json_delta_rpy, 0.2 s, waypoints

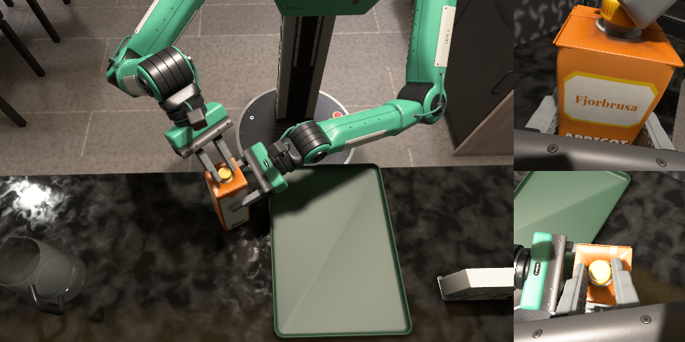R 620 -260 246, 47 39 -79, 64 -77 -1, 26. L 623 -259 144, 41 -86 -30, -90 -43 -1, 68. Camera 943 -197 867, -46 0 -89, 2 100 -1

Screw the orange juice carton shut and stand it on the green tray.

{"right": {"position": {"x": -0.2, "y": -0.6, "z": -0.2}, "rotation": {"roll": -0.2, "pitch": -0.1, "yaw": 0.0}, "grip": 0.42}, "left": {"position": {"x": -1.0, "y": 0.0, "z": 0.1}, "rotation": {"roll": 0.1, "pitch": 0.5, "yaw": -0.3}, "grip": 0.57}}
